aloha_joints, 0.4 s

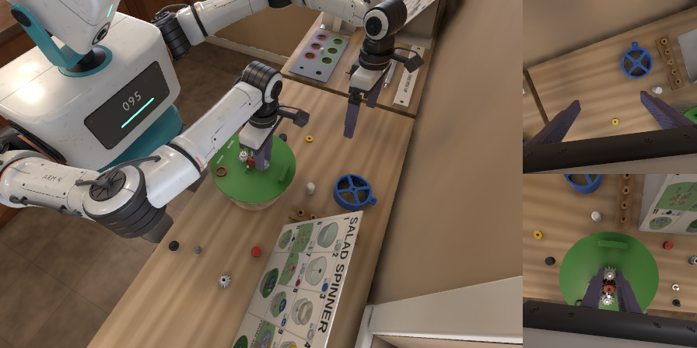R joints 103 -7 -90 76 -77 91 -97, 400 116 164, 0 0 -100, 1 -100 0, 26. L joints 113 47 -107 71 102 -88 15, 578 351 202, 14 -2 -99, -13 -99 0, 128. Torso joints 358. Base. Camera 594 -219 745, -26 44 -86, 87 49 -1
[1.970, 0.814, -1.861, 1.242, 1.787, -1.532, 0.268, 1.00, 1.795, -0.131, -1.568, 1.326, -1.351, 1.596, -1.694, 0.20, 0.358, 0.000, 0.000, 0.000]

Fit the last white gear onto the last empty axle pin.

[1.971, 0.814, -1.861, 1.243, 1.787, -1.532, 0.268, 1.00, 1.822, -0.119, -1.543, 1.322, -1.330, 1.626, -1.702, 0.31, 0.358, 0.000, 0.000, 0.000]
